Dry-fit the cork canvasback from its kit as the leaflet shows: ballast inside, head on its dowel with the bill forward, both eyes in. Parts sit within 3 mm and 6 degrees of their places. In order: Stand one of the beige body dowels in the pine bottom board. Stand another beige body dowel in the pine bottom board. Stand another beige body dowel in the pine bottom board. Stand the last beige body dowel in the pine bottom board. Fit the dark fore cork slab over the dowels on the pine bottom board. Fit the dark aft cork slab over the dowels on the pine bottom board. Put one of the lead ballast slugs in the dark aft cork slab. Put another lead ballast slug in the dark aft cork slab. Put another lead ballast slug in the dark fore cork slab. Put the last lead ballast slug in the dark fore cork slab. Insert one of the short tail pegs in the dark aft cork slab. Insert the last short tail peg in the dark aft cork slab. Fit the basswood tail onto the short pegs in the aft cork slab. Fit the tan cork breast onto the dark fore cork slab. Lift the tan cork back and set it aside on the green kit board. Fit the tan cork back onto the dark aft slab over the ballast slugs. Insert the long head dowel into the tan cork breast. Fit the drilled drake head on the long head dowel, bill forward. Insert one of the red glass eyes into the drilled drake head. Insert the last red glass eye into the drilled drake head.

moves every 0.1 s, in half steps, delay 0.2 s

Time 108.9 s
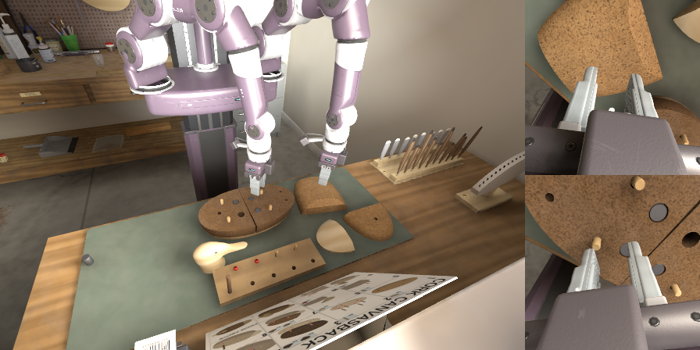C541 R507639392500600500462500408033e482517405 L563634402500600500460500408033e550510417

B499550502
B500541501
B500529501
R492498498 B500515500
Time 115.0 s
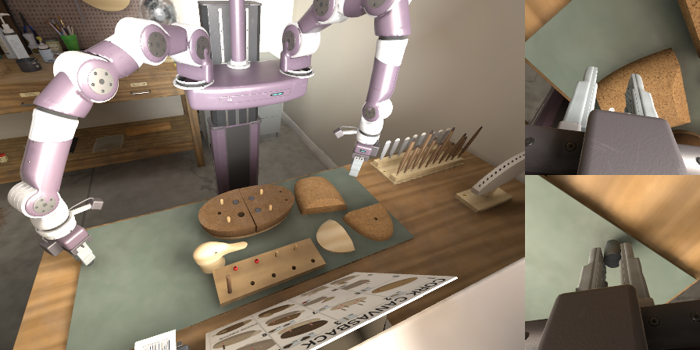C541 R387654333500600500408500538019e409548377 L586634412500600500461500408033e574510427

hold
hold
hold
R504496503
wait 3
R514482508500496500500
R532468512500492500500
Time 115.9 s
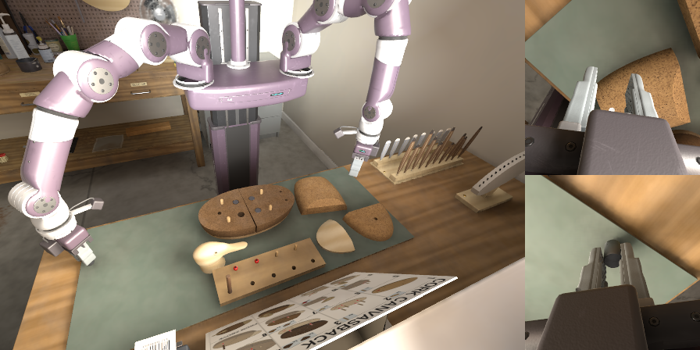C541 R388654333500600500408500538019e409547377 L586634412500600500461500408033e574510427

R560466522500484500500
R583472532500476500500
R597474536500472500500
R602476538502470499500
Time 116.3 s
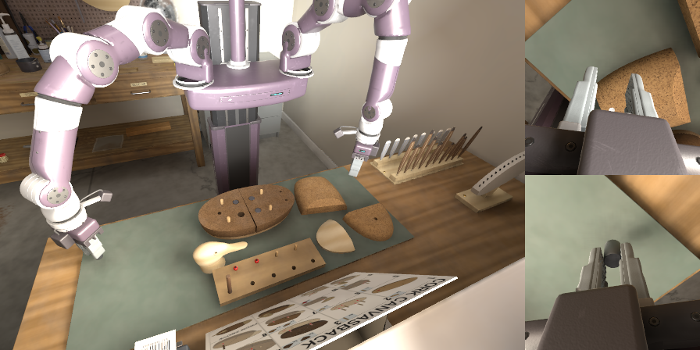C541 R399648337500600500404500528019e415536377 L586634412500600500461500408033e574510427

R603476539502470499500
R603476539502470499500
R602478538502470499500
R602478538502468499500
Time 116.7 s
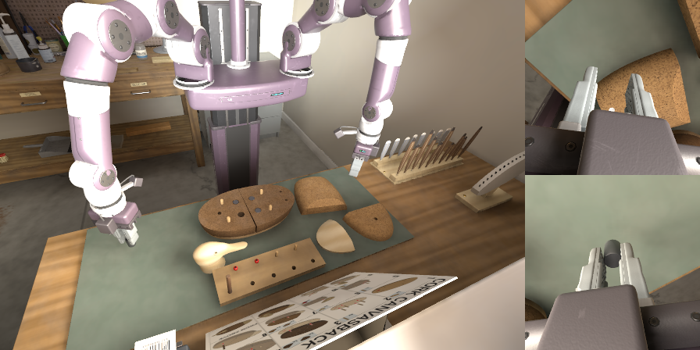C541 R420644344499600500400499506019e428524377 L586634412500600500461500408033e574510427

R603478539502468499500
R603476539501470497500
R602476538499470498500
R602478538500470500500
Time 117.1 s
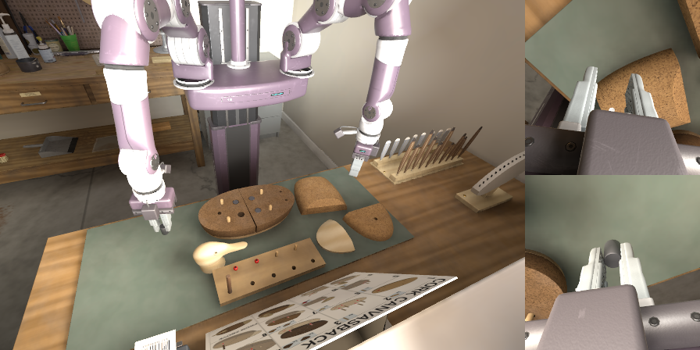C541 R442639352499600500401499484019e443517379 L586634412500600500461500408033e574510427

R602478538502470499500
R602478538501470497500
R602480538501468497500
R602484538502468499500
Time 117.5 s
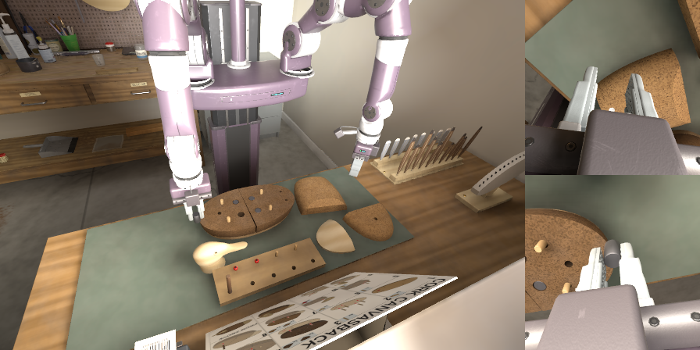C541 R461635359499600500406499465019e455513382 L586634412500600500461500408033e574510427

R600490537502470499500
R592496535501474497500
R565510524501482497500
R537522514501490497500
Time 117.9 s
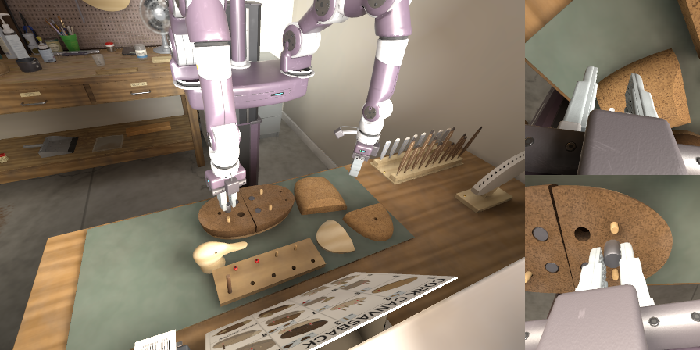C541 R484633367499600500418499443019e473510389 L586634412500600500461500408033e574510427

R515518506 L498498501
R504506503500498500500
hold
hold
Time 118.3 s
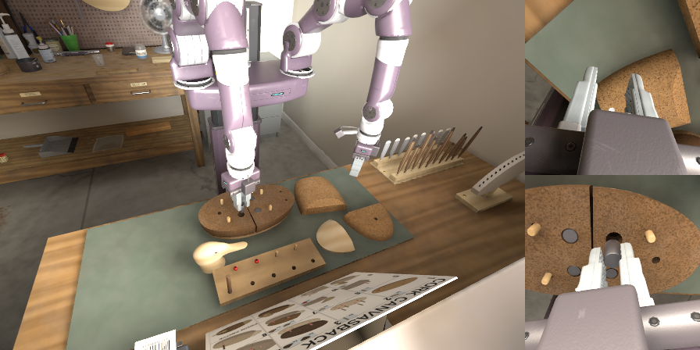C541 R489636369499600500420500440019e477513390 L586634412500600500461500408033e574510427

hold
hold
R497498499
hold
hold
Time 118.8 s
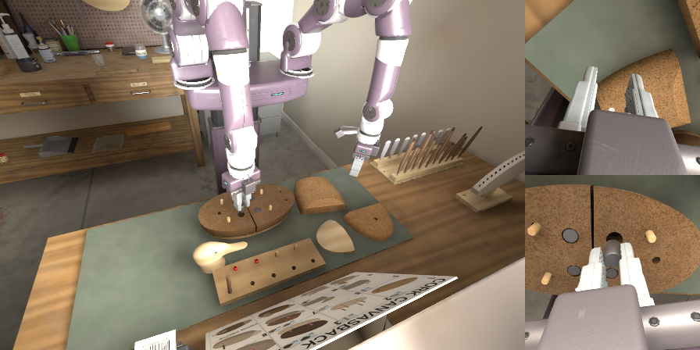C541 R489636369499600500421499439019e478513390 L586634412500600500461500408033e574510427

hold
R496508502
R495518503
R495520503
R498516501
